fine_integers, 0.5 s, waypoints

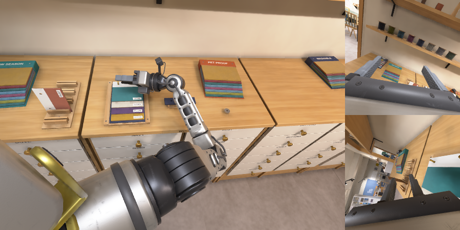R 491 -262 139, 68 70 -22, 31 -55 -78, 35. L 342 273 450, 97 -22 -7, -21 -97 14, 110. Base. Camera -37 -111 622, 49 -39 -78, -51 -86 11
49140,-26165,13928,-19078,1247,-9956,3494,34190,27302,45050,21341,-863,19605,11000,0,0,0

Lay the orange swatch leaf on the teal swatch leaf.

50981,-19121,15928,-20615,-5286,-10161,3494,34242,27353,45099,21340,-865,19604,11000,7,6,3
